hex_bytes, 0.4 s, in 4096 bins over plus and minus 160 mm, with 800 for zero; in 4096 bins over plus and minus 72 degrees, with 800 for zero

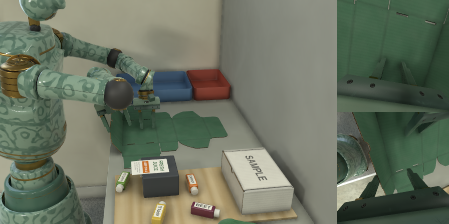R -202 638 1260, 28 96 2, 95 -28 11, 75. L -97 697 1372, 3 97 -24, -99 0 -10, 39. Base. Camera 714, 0 42 91, 100 1 0

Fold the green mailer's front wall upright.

7F88D59329647FF7F953A800800800800800800A2E800800800
